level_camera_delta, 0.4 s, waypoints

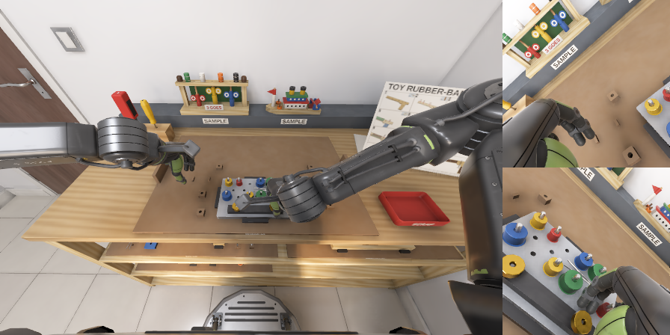R 69 441 267, 2 100 1, -7 0 100, 31, tips 14 24 125, 24 70 126, 7 70 125, -10 41 60, -22 40 54. L -191 366 328, -1 100 0, -6 0 -100, 34, tips 16 -22 124, 24 -71 125, 6 -71 125, -10 -40 66, -21 -39 59. Base. Head 0 46. Camera 493, 0 72 69, 100 0 0

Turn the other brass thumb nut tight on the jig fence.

R503500500498409499501t500500500i500500500m499501500r500500504l500498505 L500500500500500500499t500500500i500500500m500500500l499500500 B500500500
